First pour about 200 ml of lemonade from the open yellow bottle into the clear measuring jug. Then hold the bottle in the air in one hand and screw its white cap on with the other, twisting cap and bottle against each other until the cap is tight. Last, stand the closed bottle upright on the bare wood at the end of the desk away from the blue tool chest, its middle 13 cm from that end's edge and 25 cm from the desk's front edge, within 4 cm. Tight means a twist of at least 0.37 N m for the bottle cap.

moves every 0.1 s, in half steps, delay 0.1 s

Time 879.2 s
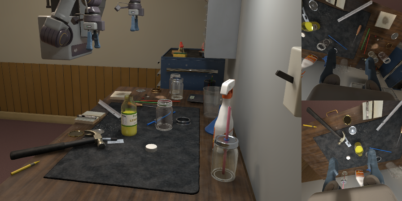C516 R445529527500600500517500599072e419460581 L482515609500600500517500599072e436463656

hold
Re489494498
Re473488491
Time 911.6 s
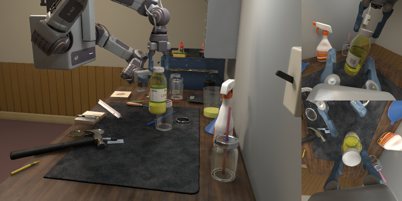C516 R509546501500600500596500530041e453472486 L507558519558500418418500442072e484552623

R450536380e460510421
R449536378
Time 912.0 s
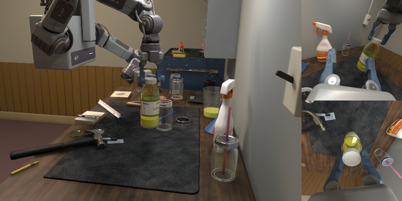C516 R501552481500600500595500530041e446473472 L507558519558500418418500442072e484552623

R445534383
R440530384
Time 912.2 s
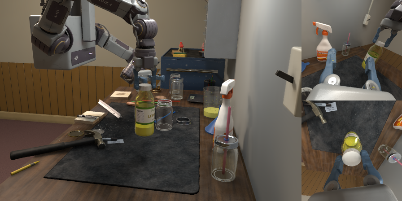C516 R496556470500600500595500530041e442475466 L507558519558500418418500442072e484552623

R434526385
R428524387
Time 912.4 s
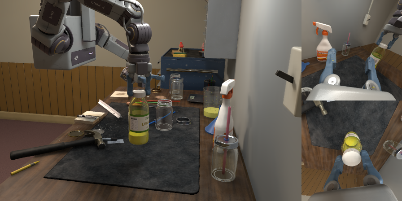C516 R492558460500600501595500530041e438476462 L507558519558500418418500442072e484552623

R423520390
R421518391
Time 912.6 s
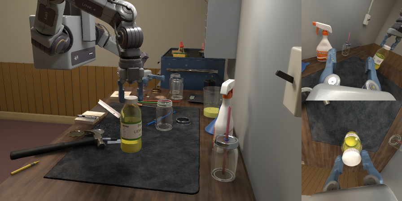C516 R484561448500600501595499530041e431478456 L507558519558500418418500442072e484552623

R420518392
R421518391
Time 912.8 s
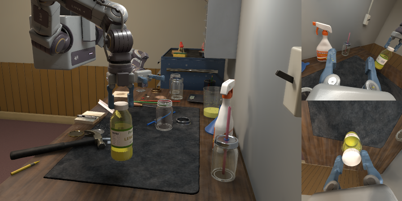C516 R479563441500600501595499530041e428479454 L507558519558500418418500442072e484552623

R420518390
R421518391
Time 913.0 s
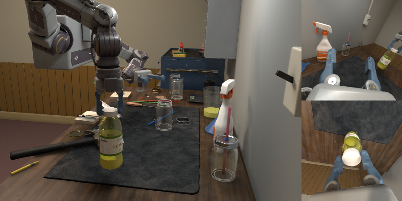C516 R471565429500600501595499530041e422481450 L507558519558500418418500442072e484552623

R421520394
R426522398
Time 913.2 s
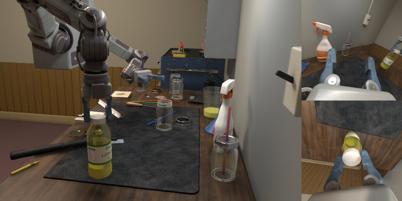C516 R466566422500600501595499530041e421482449 L507558519558500418418500442072e484552623

R435530409
R442536421
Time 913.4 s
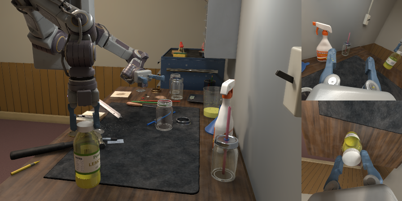C516 R459568413500600501595499530041e419484448 L507558519558500418418500442072e484552623

R456542438
R466542453
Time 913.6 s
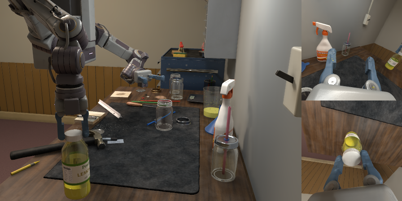C516 R453573405500600501595500530041e419489445 L507558519558500418418500442072e484552623

R480538468
R487530480
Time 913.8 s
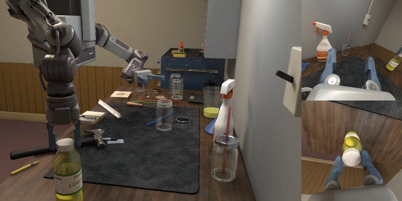C516 R450576402500600501595500530041e419490444 L507558519558500418418500442072e484552623

R495518489
R500512496
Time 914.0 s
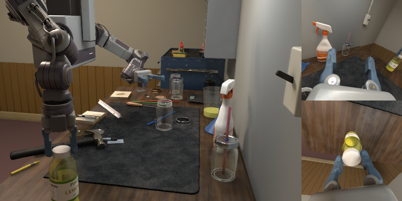C516 R449579400500600500595500530041e419493443 L507558519558500418418500442072e484552623

hold
hold
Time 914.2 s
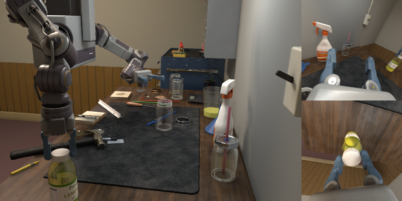C516 R449580399500600500595500530041e419494443 L507558519558500418418500442072e484552623

hold
R500502500500500500519
